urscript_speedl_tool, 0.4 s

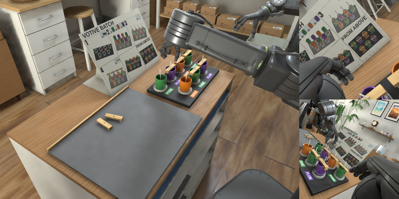R 480 475 1150, -34 90 -28, -94 -34 5, 81, tips 13 -10 103, 18 89 104, 3 90 105, -11 90 102, -24 88 86. L 98 525 979, 0 100 0, 85 0 -53, 42, tips 12 -12 105, 20 -67 105, 5 -67 105, -8 -34 53, -18 -33 49. Base. Camera 662, 0 62 79, 100 -1 0

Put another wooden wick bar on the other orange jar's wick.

speedl(in_tool([0.001, 0.001, 0.000, 0.00, 0.00, 0.00]), a=5) # right
rq_move(0) # right
set_thumb([0.000, 0.000, 0.000]) # right
set_index([0.000, 0.000, 0.000]) # right
set_middle([0.000, 0.000, 0.000]) # right
set_ring([0.000, 0.000, 0.000]) # right
set_little([0.000, 0.000, 0.000]) # right
speedl(in_tool([-0.154, -0.018, -0.013, 0.01, 0.00, 0.55]), a=5) # left
rq_move(119) # left
set_thumb([0.000, 0.000, 0.000]) # left
set_index([0.000, 0.000, 0.000]) # left
set_middle([0.000, 0.000, 0.000]) # left
set_ring([0.000, 0.000, 0.005]) # left
set_little([0.000, 0.000, 0.000]) # left
set_base([0.000, 0.000, 0.000])
